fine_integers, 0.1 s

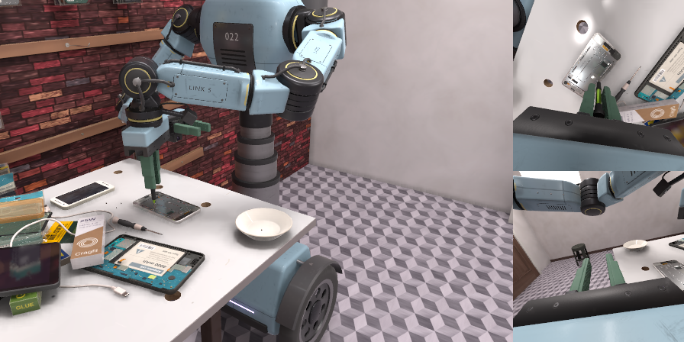R 325 69 119, -5 100 0, 100 5 -1, 28. L 535 128 75, -1 0 -100, 90 43 -1, 14. Camera 1041 751 427, -75 -54 -39, -58 81 0
32468,6899,11901,-11732,-12221,-11628,2805,53536,12779,7519,-16738,-26502,63,1425

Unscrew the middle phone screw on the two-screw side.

32448,6910,11876,-11724,-12220,-11630,2850,53431,12682,7319,-10791,-29450,77,0
